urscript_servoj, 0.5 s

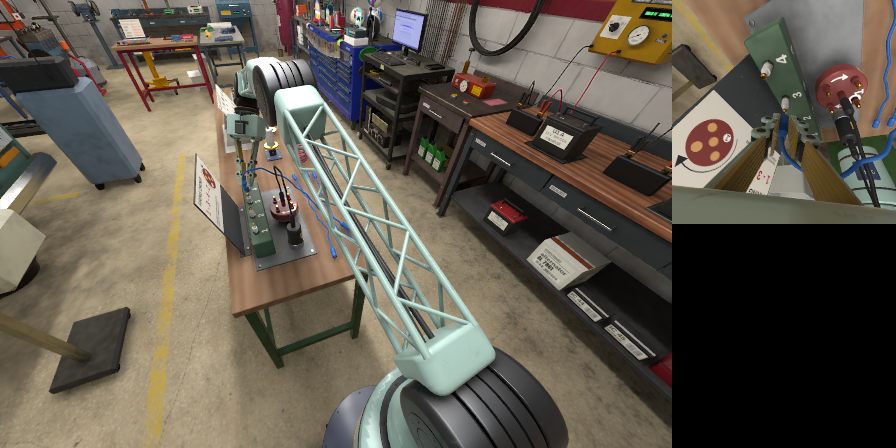R joints -7 67 42 20 98 36, 939 221 998, -47 28 -83, -51 -86 0, 17. Torso joints 154. Camera 56 181 1585, 65 -25 -72, -36 -93 0
servoj([-0.1172, 1.1742, 0.7301, 0.3453, 1.7100, 0.6199])
rq_move(231)
set_torso([0.154])

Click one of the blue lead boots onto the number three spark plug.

servoj([-0.1131, 1.2014, 0.6947, 0.3651, 1.7461, 0.6254])
rq_move(255)
